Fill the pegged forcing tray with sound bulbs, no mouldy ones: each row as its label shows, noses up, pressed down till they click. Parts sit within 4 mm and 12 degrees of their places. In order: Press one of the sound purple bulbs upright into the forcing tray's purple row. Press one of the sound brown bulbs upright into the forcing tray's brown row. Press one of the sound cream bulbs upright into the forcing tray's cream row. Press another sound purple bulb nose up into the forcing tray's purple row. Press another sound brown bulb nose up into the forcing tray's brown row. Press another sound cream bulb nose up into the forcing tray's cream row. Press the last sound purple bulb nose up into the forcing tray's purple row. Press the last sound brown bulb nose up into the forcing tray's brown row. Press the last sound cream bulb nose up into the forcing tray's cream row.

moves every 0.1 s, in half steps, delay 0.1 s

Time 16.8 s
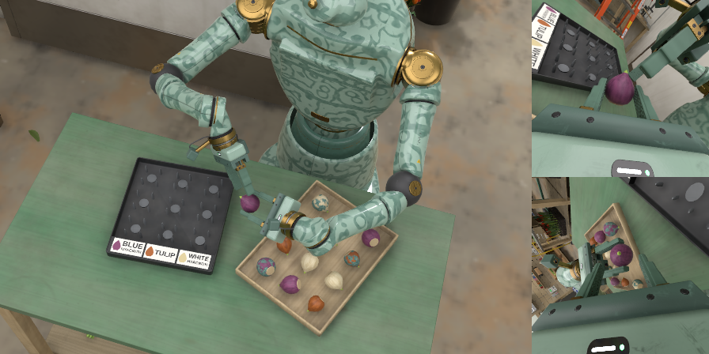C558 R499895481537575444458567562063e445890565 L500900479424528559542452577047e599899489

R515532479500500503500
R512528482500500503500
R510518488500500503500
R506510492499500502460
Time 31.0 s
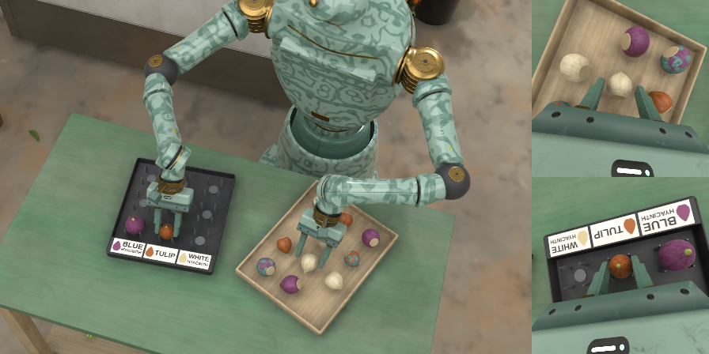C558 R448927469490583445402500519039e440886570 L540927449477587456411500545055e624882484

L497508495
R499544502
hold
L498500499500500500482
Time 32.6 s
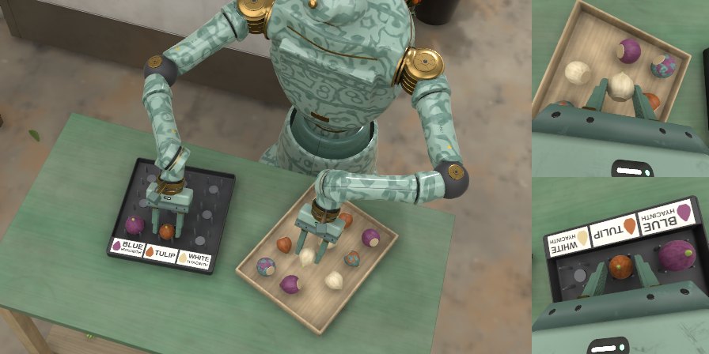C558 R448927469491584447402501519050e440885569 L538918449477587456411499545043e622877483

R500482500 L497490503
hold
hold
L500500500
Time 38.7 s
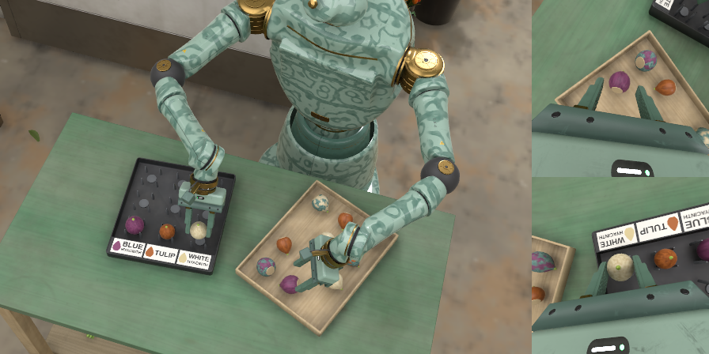C558 R469919465490585448402499519043e446878560 L531914433447585498495500600057e615872482

R500534500 L487528503
R499528502 L487534503500502500500
R500526503 L487538503
R502524501 L489534501499502502500
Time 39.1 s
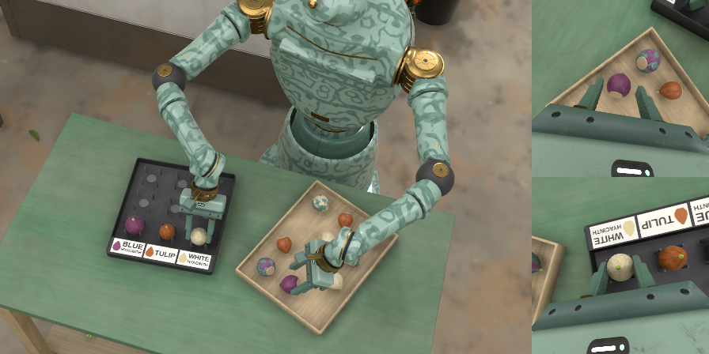C558 R469927464489585448402499519043e447882560 L529921434447585499496499600057e613875482

R500530503 L492528501
R500540503 L494520501
R500548503 L496514499
R502546501
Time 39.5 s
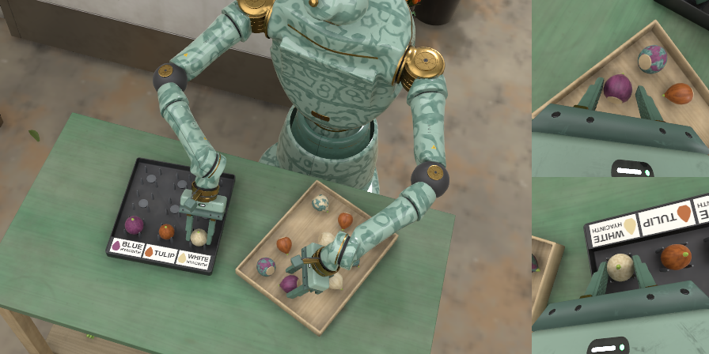C558 R469928464488583445402498519044e447884561 L527927434446584499497500600057e610879482

R502538501507498498500
L497500497500502500483
hold
L498500499
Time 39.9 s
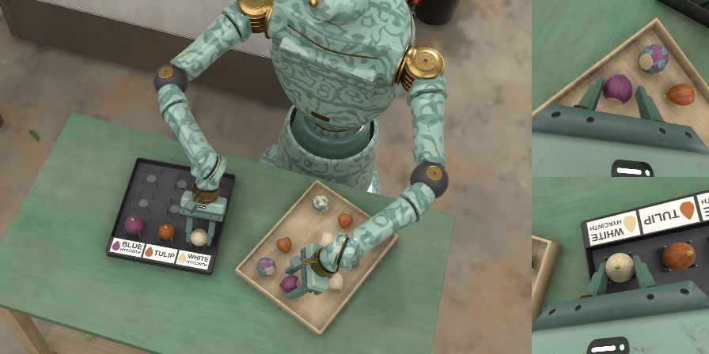C558 R469930464488583446402498518043e447885561 L526927434446584499498500600047e610879482

hold
R502530501
R502518501 L498492496
R502506501 L500482497
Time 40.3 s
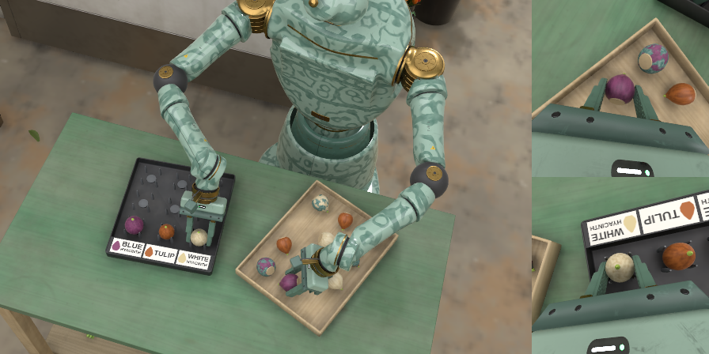C558 R469930464488583446402498518043e447885561 L527927434447585499498500600046e610879482

R502496501 L499470502
R502488501504500498511 L498458506
R502484501501500498500 L497456510
R502484501 L497462513
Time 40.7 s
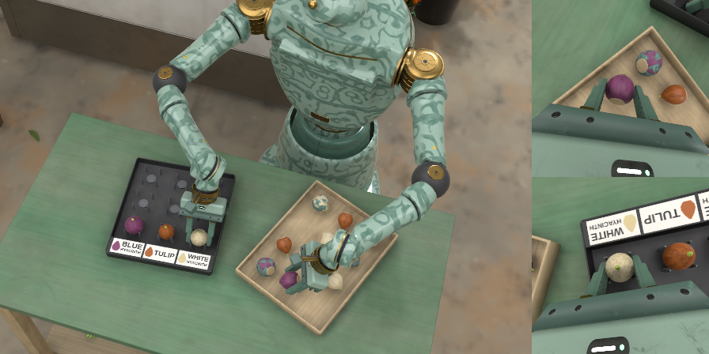C558 R469930464489585448402498518050e447884560 L526922434447585499498500600046e611876482

R500482503 L497472510
R500476503 L497482507
R502482501 L499490504
R500494500
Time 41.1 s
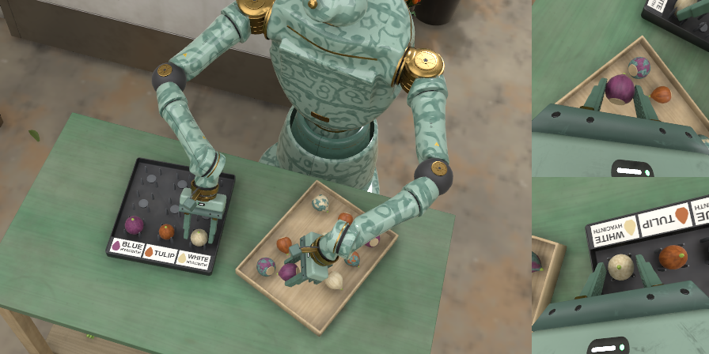C558 R469925464489585448402499518054e447881560 L525915436447585499498500600046e612873482

hold
hold
R504482508 L498486506503498503500
R509462515501500496500 L494476513505496507500
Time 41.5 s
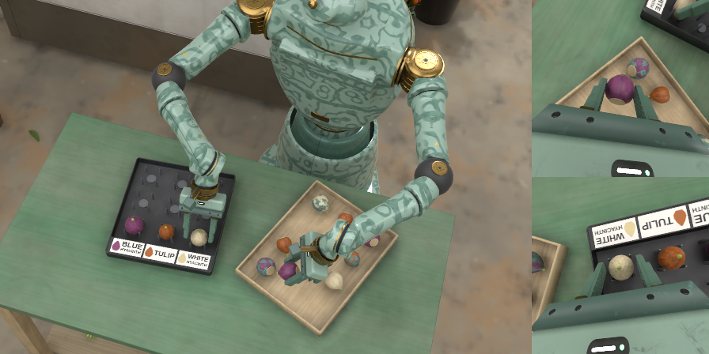C558 R469925464489585448402499518054e447881560 L525915437447585499498500600046e612872482

R515450523505504478500 L489468530509494515500
R523444526509506461509 L483466543514494524500
R529444528512506450500 L476466555519492531500
R533446532514506447500 L470468566521490535500
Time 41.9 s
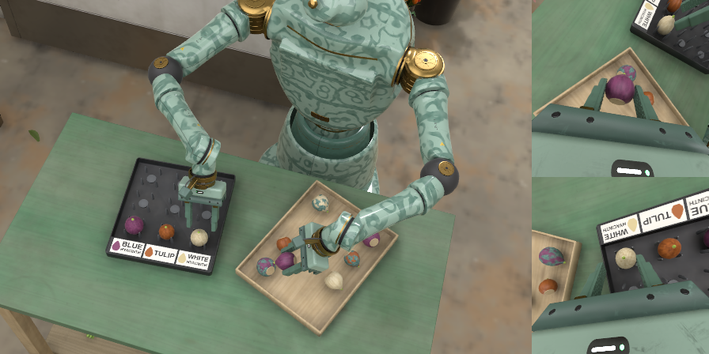C558 R473913469505588452404518521063e444877563 L522908444435576503494491599046e618875482

R536448535514508447500 L469470570522490536500
R540448533513508446500 L469472573524490537500
R543450533513506446500 L469474573522490536500
R545452534513506446500 L469476573522490536500e527542514
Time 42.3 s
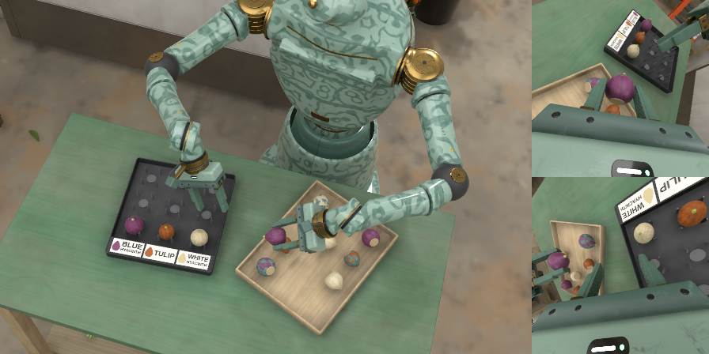C558 R481902476538583460420551530063e442878566 L515902459417555508491472596046e626885484

R549454532514506447500 L469478573522490536500e521542515
R550458530514506447500 L472480570522490533500e513546516
R552466524512506450500 L476482561517492530500
R549476519510506456500 L480484550514494524500
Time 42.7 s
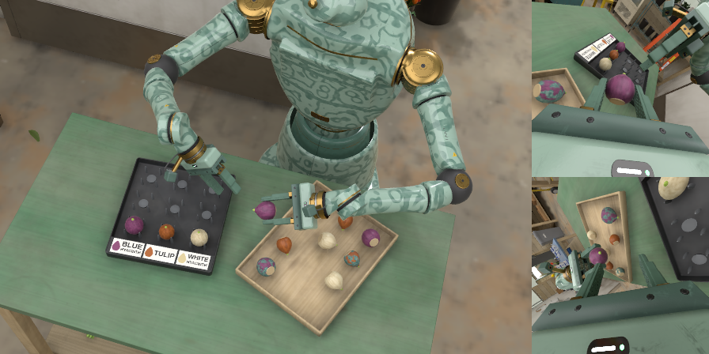C558 R490893483564569465443573539063e441883568 L509898472406534508492457590046e629892487

R542488511508504468500e513544500 L485490537512496517500
R532498502505502478500 L491492526508496512500
R517502501 L496496515
R506500502500500497500
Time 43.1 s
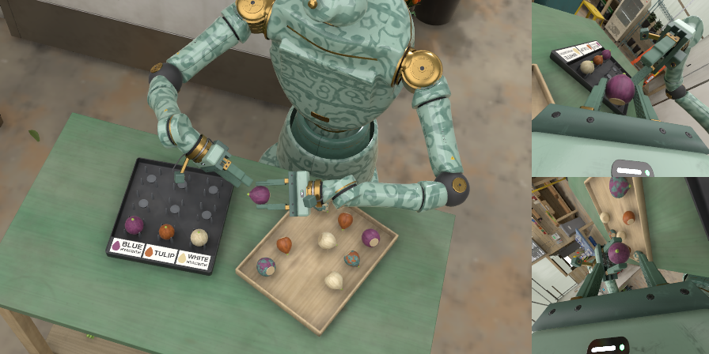C558 R499890485579552466465582545063e444893568 L505896481402519506495448585046e629898489

hold
hold
hold
hold
R507502498
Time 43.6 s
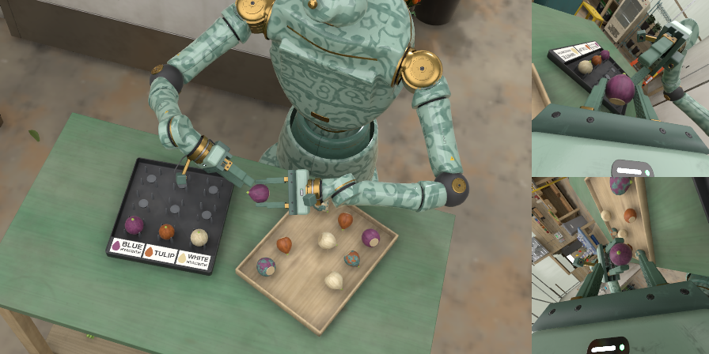C558 R499890485579551466466582545063e444893568 L505896481402520506495448585046e629898489

R512508494
R520516491
R527522489
R529522487500500503500
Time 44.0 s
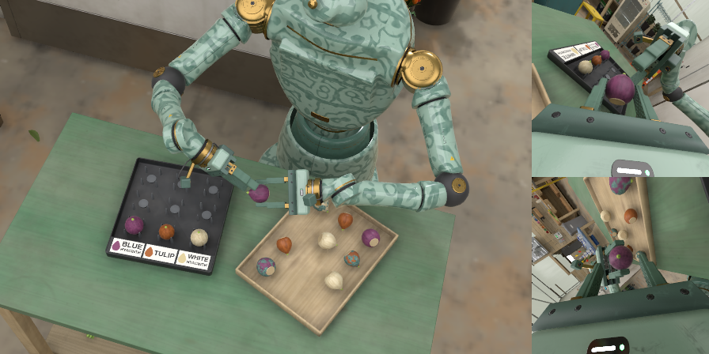C558 R504893483579551466466582545063e446895566 L505896481402520506495448585046e629898489

R527518489
R519510492
R513506497500500500460
R506502499500500500460
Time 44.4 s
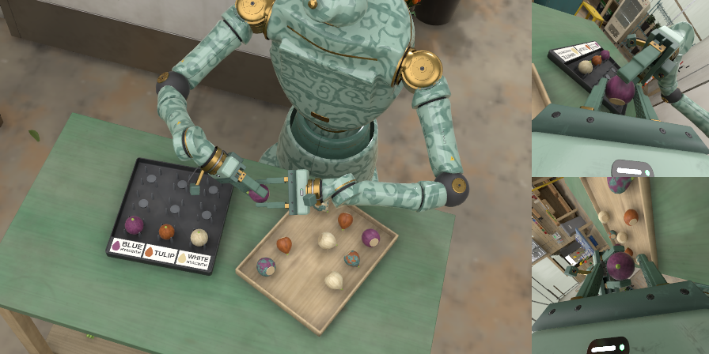C558 R508896481578552466465582545063e448896564 L505896481402520506495448585046e629898489

R502500501500500500460
R502500501500500500490
R502500501500500500490 L499496502499500502531
R500500500500500500490
L502498501
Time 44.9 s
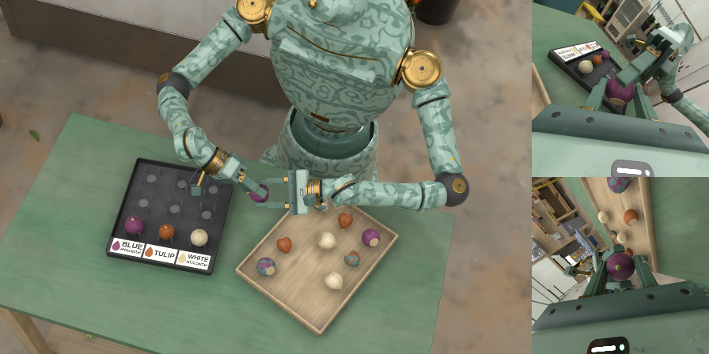C558 R508897481578552466465582546046e448896564 L505896481402519506495449586066e629898489

hold
R497496503 L504498501
R480494502499500502500 L522496502501500498500
R459494503498500506500 L543496501501496493500
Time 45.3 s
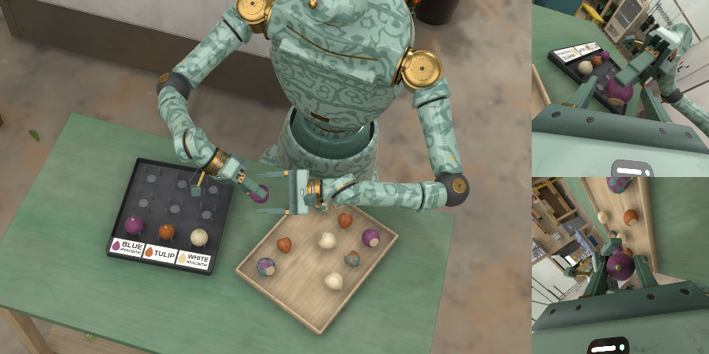C558 R508897481578552466465582546046e448896564 L505896481402519506495449586077e630898489

R430498507494498523500 L562500504502486478500
R403502511491494539500 L574504504505474465472
R389506516489492548500 L580506503504466460500
R385512517488492552500 L584510501504462457500
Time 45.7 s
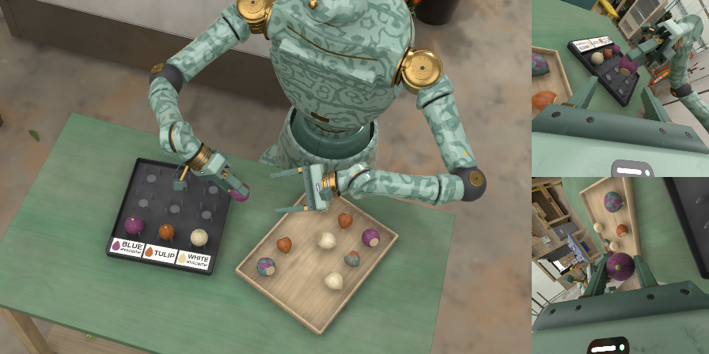C558 R493897482569563465451577541046e443888567 L518896481406534496478449583076e641892490

R384516519487492554500 L585514500505462455500e528442500
R384518522487492554500 L586516503507462454500
R384522522489492555500 L584520504505464453500
R387526522489492555500 L584522504505464453500
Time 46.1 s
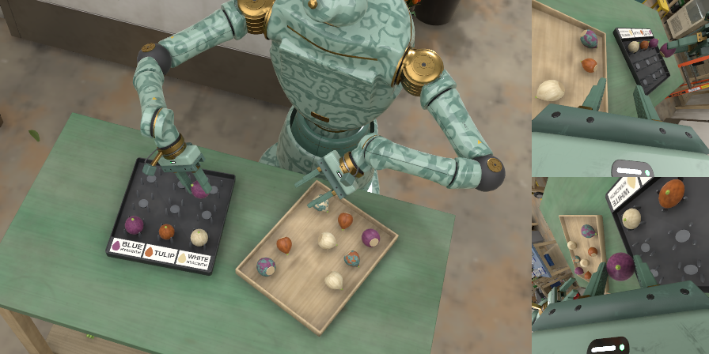C558 R464901486538584461419550529046e434877577 L539899482430565471436461567049e648878490

R390532521487492554500 L584526504505462453500
R393536521487492554500 L582530507507462454500
R405542518488494550500 L576532508505466455500
R421546515490494541500 L566536507504470460500
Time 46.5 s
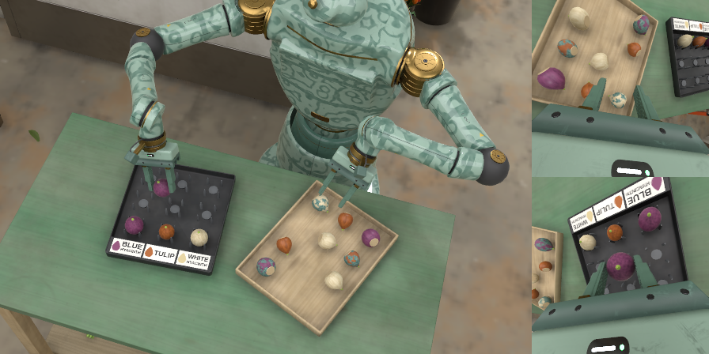C558 R442908490508589455404520521046e430875585 L555904483461583460413481546049e646871489

R450544511493496525500 L545538505504480473500
R475536505497498510500 L527534504503488484500
R492520504 L516522503
R499504502
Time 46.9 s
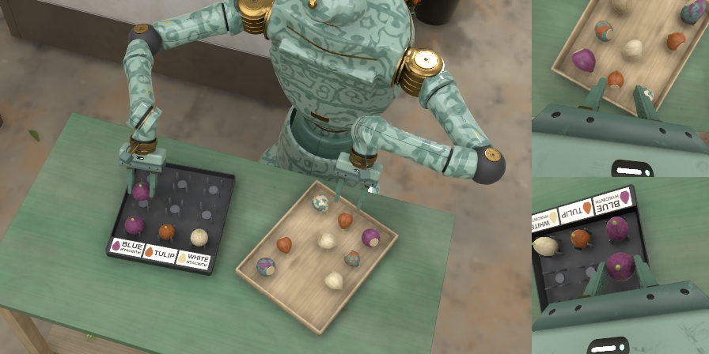C558 R430917492491586450402500518046e429879592 L566912484485590458405499531049e643869488

R502498501
hold
R502500501 L499500502
R500510500499502502500 L498506499
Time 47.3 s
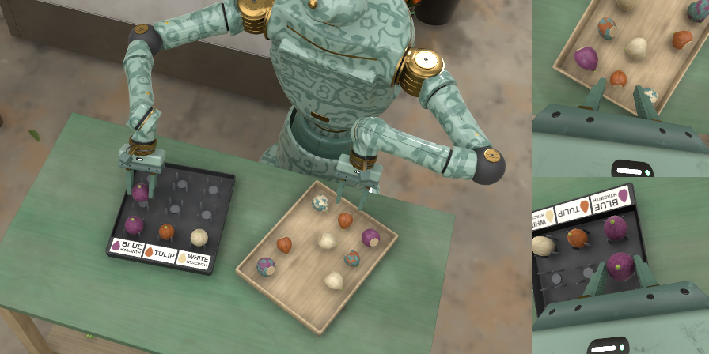C558 R430918492491586450402500518046e429879592 L566913484486590458405500531049e643869488

R499522502 L501514496
R500530503498502499500 L501526493
R500530503 L499534492500502500500
R502528501 L499540492
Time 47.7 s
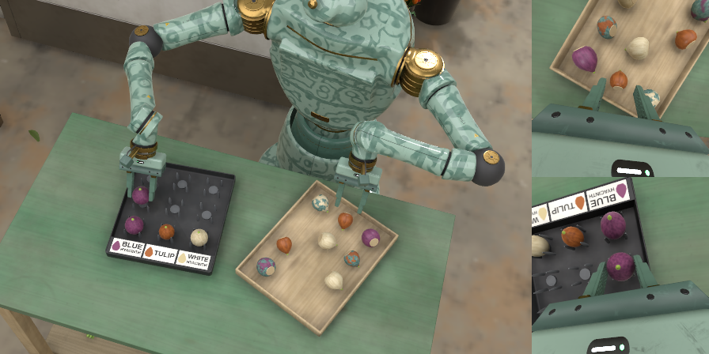C558 R430923492490586449402500519046e429881592 L566917483486590458405500531049e643871488

R500526500 L498544490
R500524500 L499540492
R499530502 L498532493
R499540502 L497522495500502500500
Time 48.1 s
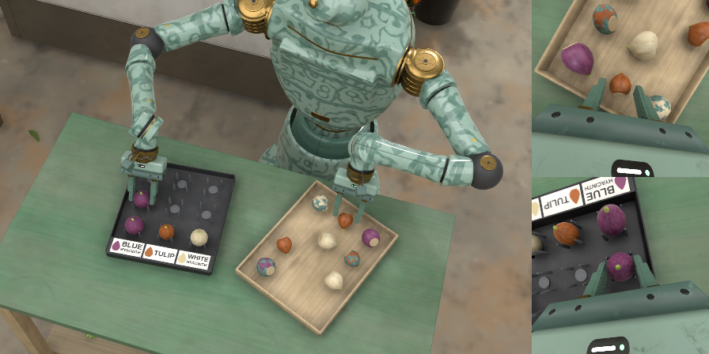C558 R430927492490585448402501519046e429884593 L566927481486590458405500531049e644877488

R499546502 L497514495
R499548502
R499544502507500498490 L497502497
R499536502507500498490 L497500500500500500482
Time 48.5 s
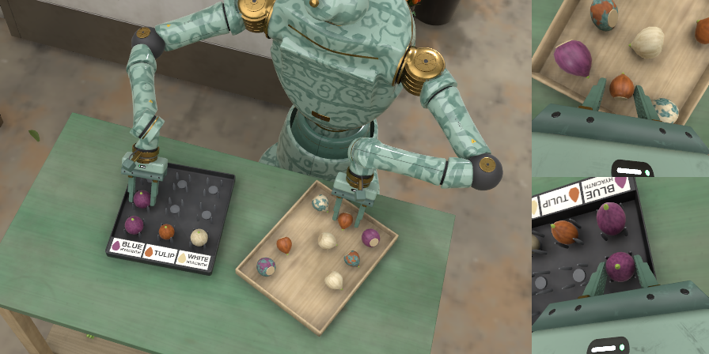C558 R430928492490584447402500519047e429885594 L566929480486590458405500532049e644878489

R499534502507502498490
L497500497
hold
R499532502 L497498497
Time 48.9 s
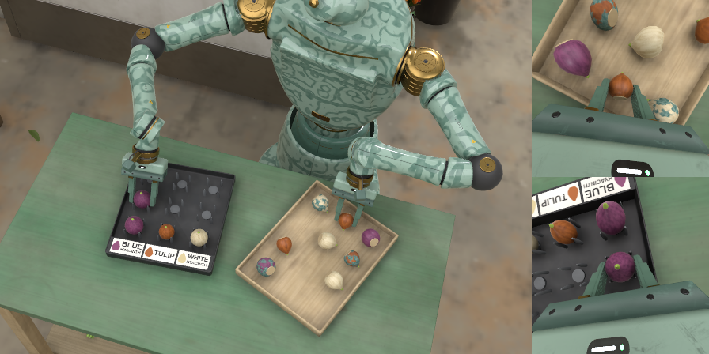C558 R430929492490584447402500519046e429885594 L566929480486590458405500532039e644878489

R499522502507500498500 L497492497500500500504
R499510502 L497482497
R499500502 L494468498e495476496
R500492500504500498511 L492458501
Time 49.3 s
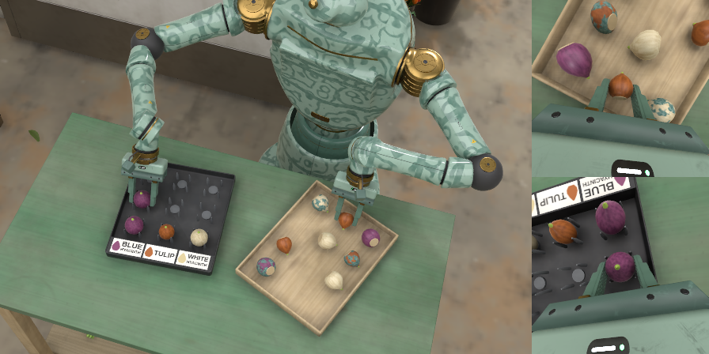C558 R430929492490585448402500519046e429885593 L565927480485590458405500532039e644877488

R500488500 L490458502
R502484501 L490462502
R500482503 L492474501
R499476502 L493482499
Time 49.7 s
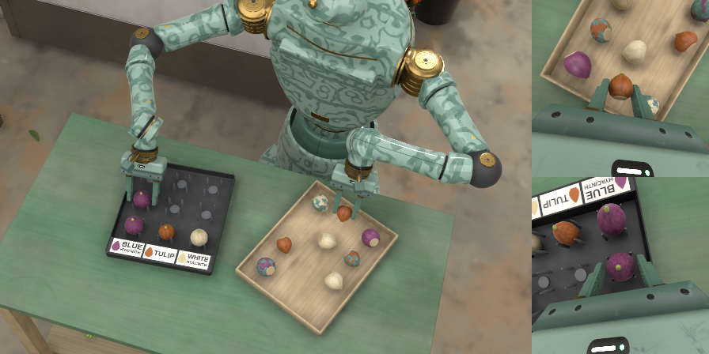C558 R430926492491586449402501519057e429883593 L563918480485590458405500532039e642872487

R500482500 L496490502
hold
hold
hold
hold
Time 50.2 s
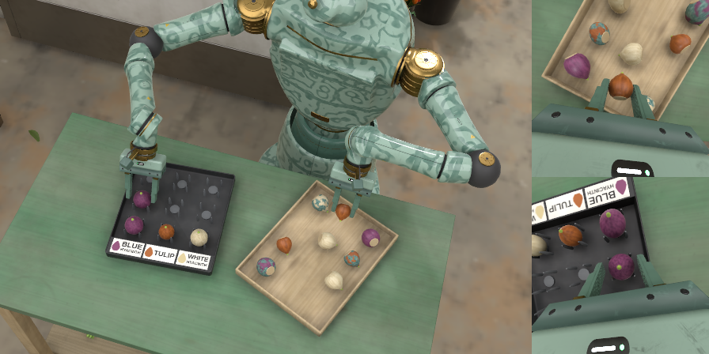C558 R430923492491586450402501519057e429882592 L562916480485590458405500532039e641870487

R505480507 L492486501501504506500
R511456509501500498500 L477470502501510511500
R531432507504502488500 L454462506501518524500
R552420506512504476497 L433462510502526535500
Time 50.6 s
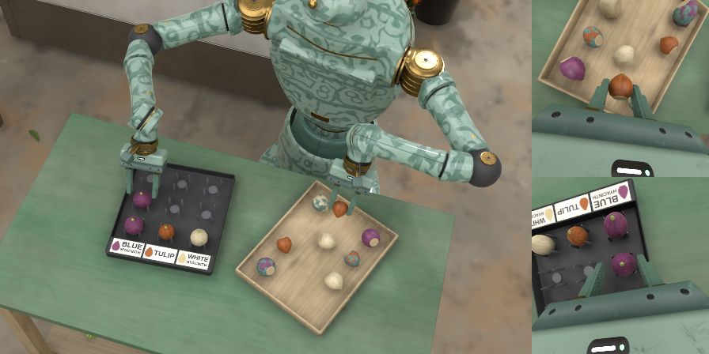C558 R433915494494587451402504520057e429878592 L557911481474588460409491539039e641871487

R567422500520504462500 L420464510503532541500
R577428498525504453500 L414466510503534544500
R585434494528504450500 L412470511503534544500
R590438491529504449500 L410470512502534545500
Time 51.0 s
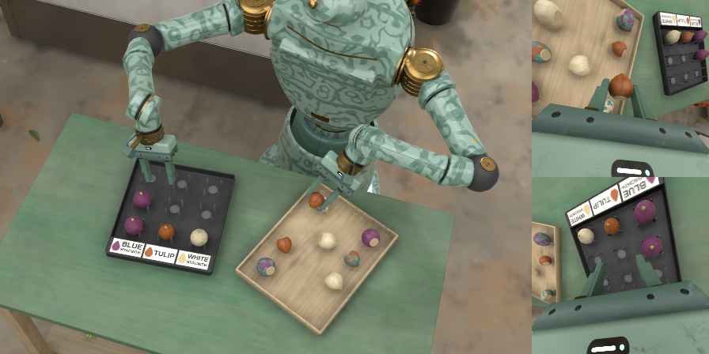C558 R449899493522592467409531526054e432870581 L538904482440575473428464559039e641879487

R594446489528504450500 L409472514502534545500e483546502
R595452487526506449500 L409474514502534545500
R598460487526506449500 L410474512502534545500
R599466486526504449500 L413474512503534544500
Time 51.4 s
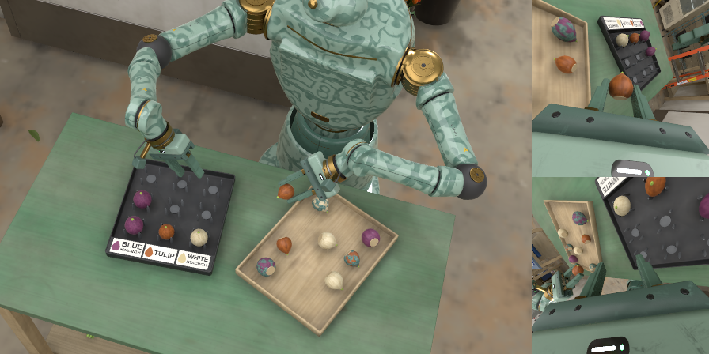C558 R468889491552584482425554537054e437867571 L521899485417555490456447572039e637886487

R597478486525504453500 L420478512503532541500
R587490488523504459500 L429482512501526537500
R566502492515504469500 L445484507501518527500
R544510497509502479500 L461490504500512518500
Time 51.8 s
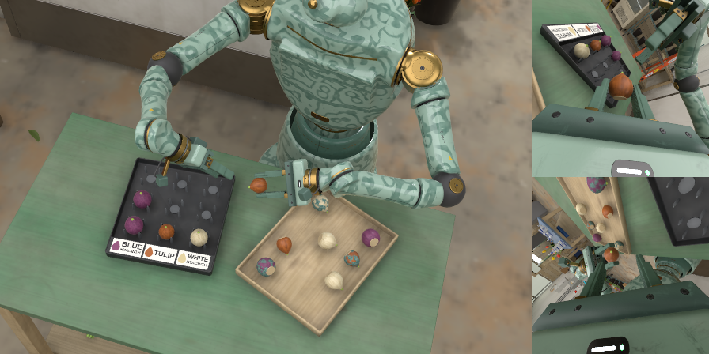C558 R489886488578563494448569551054e446874560 L503894487405528513492437577039e624898488

R523508501504502488500 L479494504500506510500
hold
R499500502500500500500
hold
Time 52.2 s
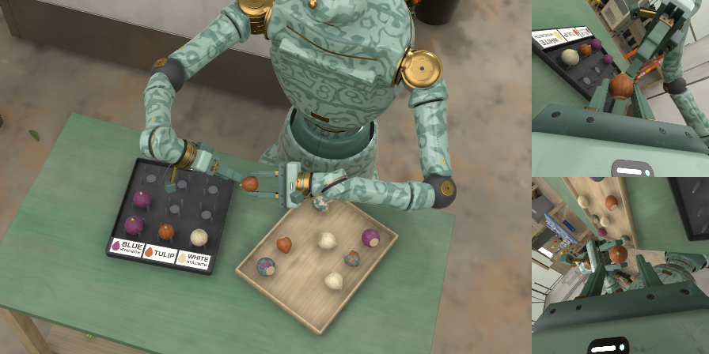C558 R492887488581559495452570553054e446877559 L500893487404524515497437578039e622900488

hold
R508504499
R518508500498502499500
R528516500498506496500
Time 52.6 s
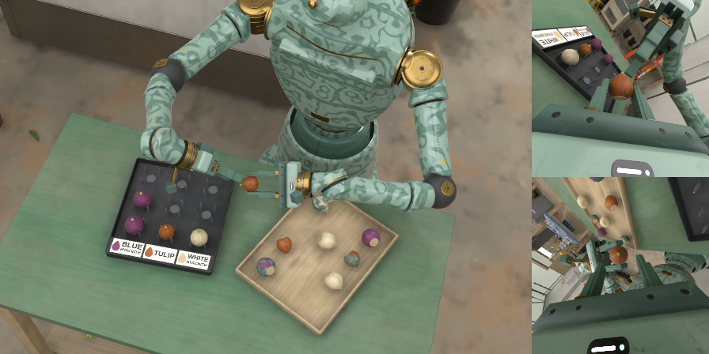C558 R493887487581559495452570553054e447877559 L500894487404524515497437578039e622900488

R535522498499508494500
R537522496501508493500e509542502
R534518497499506494500
R524514499498504496500
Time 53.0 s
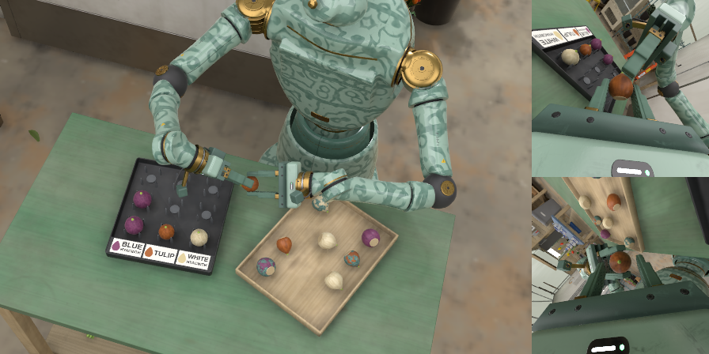C558 R500892487583555491458572555054e447884560 L500894487404524515497437578039e622900488

R514508499500502497460
R507504501500502500460
R504500501500500500460
R502500501
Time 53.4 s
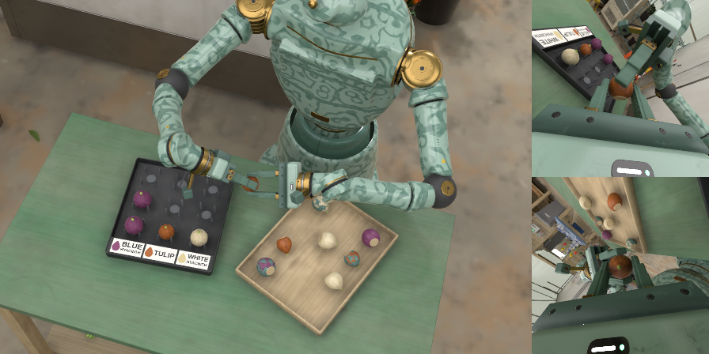C558 R503894486584554489460573556039e448888560 L500894487404524515497437578039e622900489

L499498502502500501530
hold
hold
L502498501
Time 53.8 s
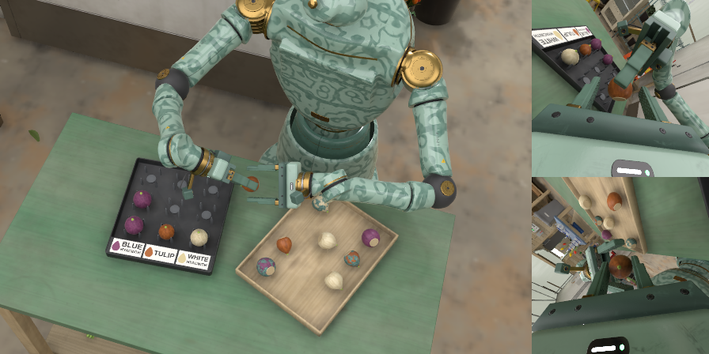C558 R503894486584554489460573556039e448888560 L500894487404523515497437577069e622900489

R497498500 L504498501
R481496498497500503500 L517496498498500499500
R461496497494500511500 L533496494497502497500
R443502497489496527500 L554500485490506487500
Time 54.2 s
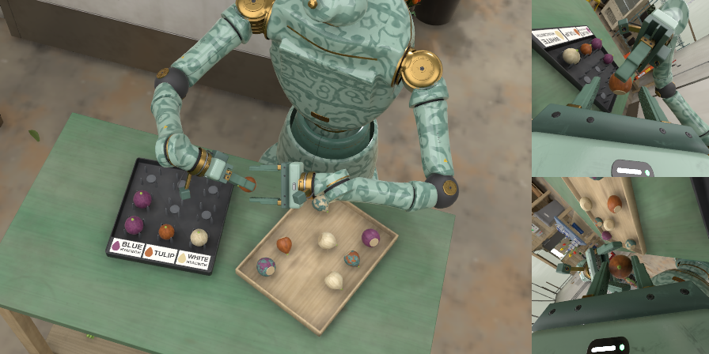C558 R500894486583555489459573555039e448887560 L502893487404524515497437578069e623900489

R432508498483494540500 L570504477481512476486
R425514501479494548500 L580508472474514469500
R424518505477494551500 L584514470471516463500
R422522507477492551500 L583520467469518462500
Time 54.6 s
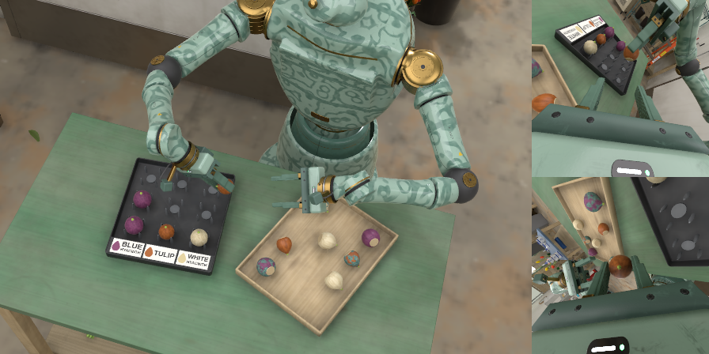C558 R485896485563576482436563543039e444878563 L518895481412544518493451587055e633892488

R424524508478492552500 L583522464469518462500
R425528506478494552500 L583526464469518462500
R427532508477494551500 L583530464469518462500
R430536510477492551500 L582534463469516462500
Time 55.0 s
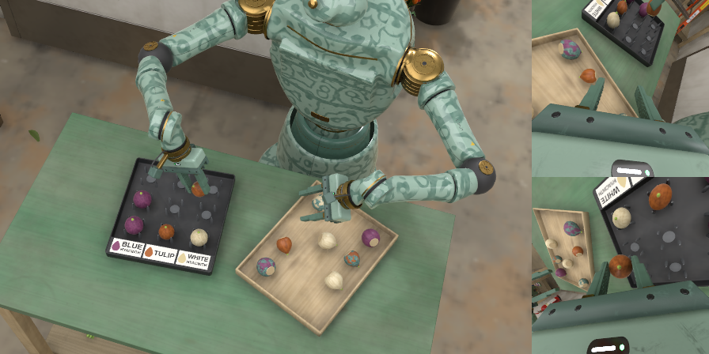C558 R465904487526591468411536528039e436873573 L539901473433573514496477597055e642878488

R436540509477492551500 L576536464469516462500
R445544507479494548500 L568540467472516464500
R457546506483494540500 L556542473477512471500
R472542506489496527500 L535538482485508483500
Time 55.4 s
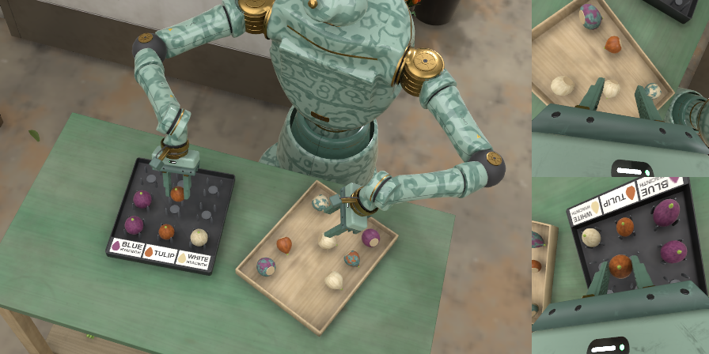C558 R454912488498589455403509521039e433875580 L552908467452588505502495600055e645873488

R486536504493498515500 L519530492494504492500
R494520501 L507518498
L503506500498500499500
R502498501
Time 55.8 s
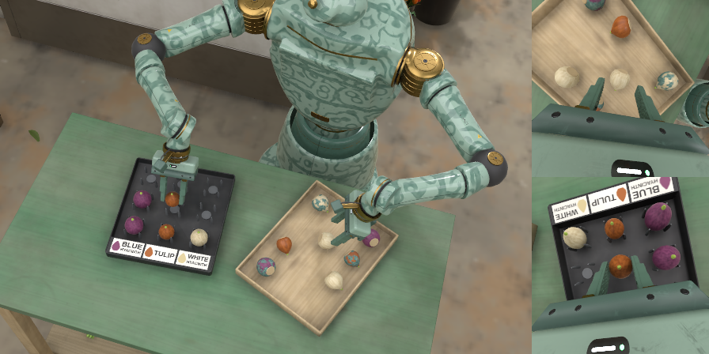C558 R451919488490587451402500519039e432879583 L556914465457590502505500600055e646873489

hold
R502500501 L499498502
R500512500499500502500 L496504502
R500526500499500504500 L496512502
R500532500 L493524502
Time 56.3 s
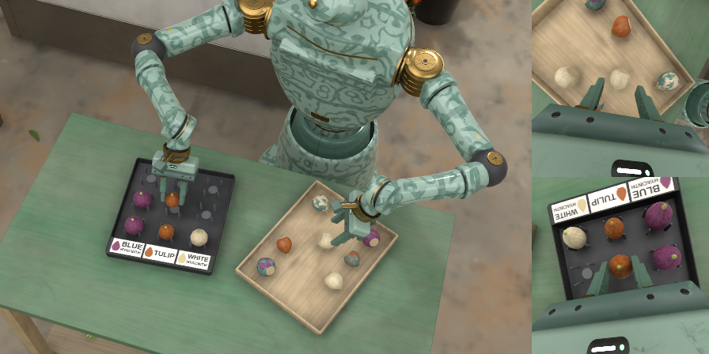C558 R451921488490586451402499519039e432880583 L555915465457590502505500600055e646874489

R500532500 L490532502
R500528500 L489538501
R502526501 L492540501
R500524500 L493534502500502500500
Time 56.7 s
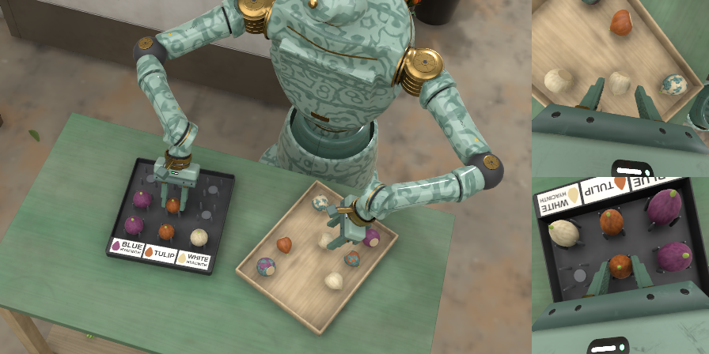C558 R451927488489586451402498519039e432883583 L553922465457590502505500600055e644878489

R500532503 L492528501
R499540502 L493522499
R500548500 L494514498
R500546500 L497506497
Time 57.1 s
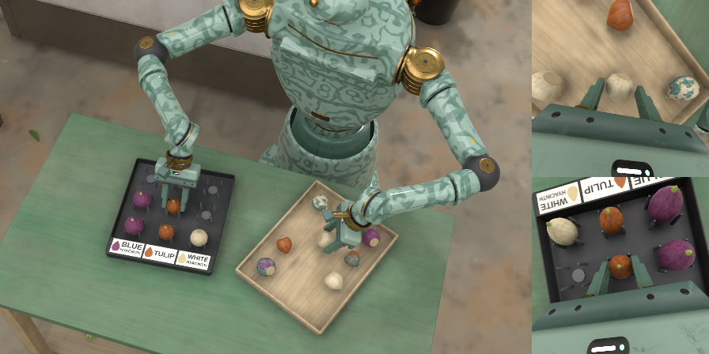C558 R451929488488585449402497519040e433885584 L552928465457590502506500600055e643880488

hold
L498500496500500500482
R500534500507500498500
hold
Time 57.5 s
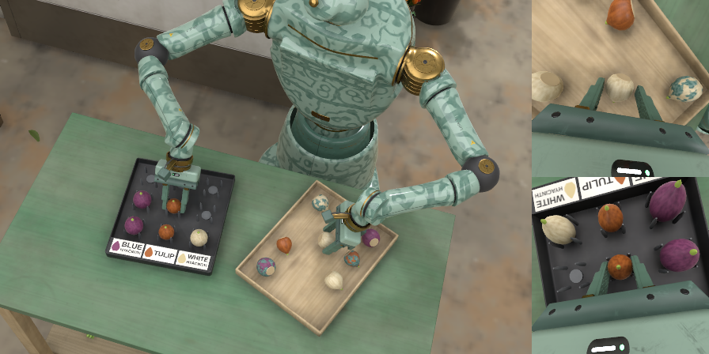C558 R451930488488585448402497519039e433885584 L552928465457590502506500600054e643880488

hold
R500530500
R500520500 L498492499
R500508500 L498482499
R500498500 L496470499
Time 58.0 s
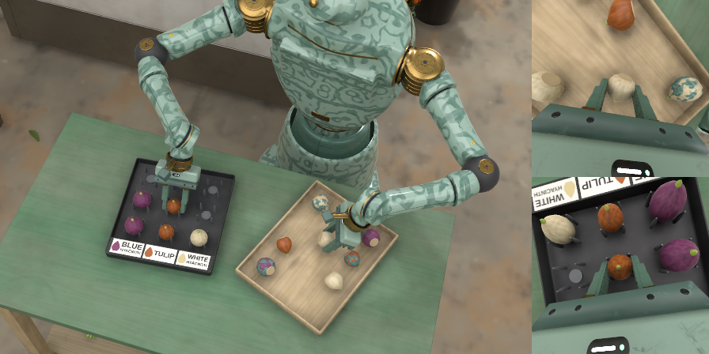C558 R451930488488585450402497519039e433884584 L552927465457590502506500600043e643879488

R500490500503500497511 L493458502
R500486500 L492458506
R502486501 L491462508
R502484501 L492472506
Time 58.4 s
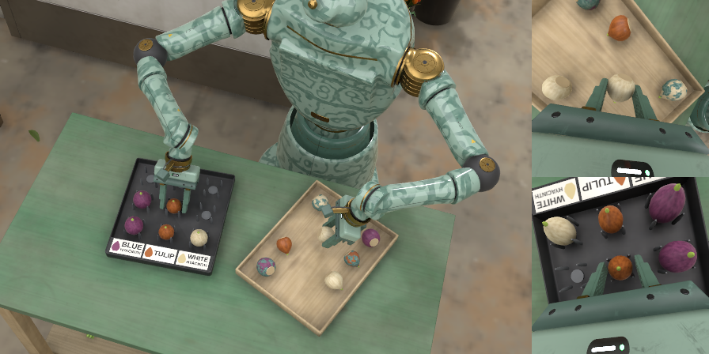C558 R451928488489586451402498519050e432884583 L550920465457590502506500600043e642876488

R502478501 L493482505
R502482501 L497490503
hold
hold
